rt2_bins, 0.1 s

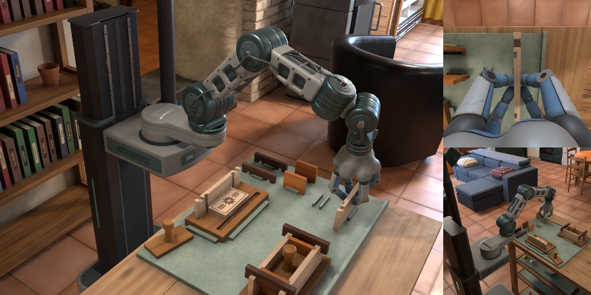R 673 27 77, 0 20 -98, 71 -69 -14, 16, tips 0 -17 155, 18 0 156, 0 17 156, -17 0 156. Base. Camera 950 -983 803, -48 71 -51, 82 57 2

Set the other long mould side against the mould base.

0 120 121 139 128 128 128 254 128 129 127 127 128 126 128 127 126 129 128 126 128 128 128
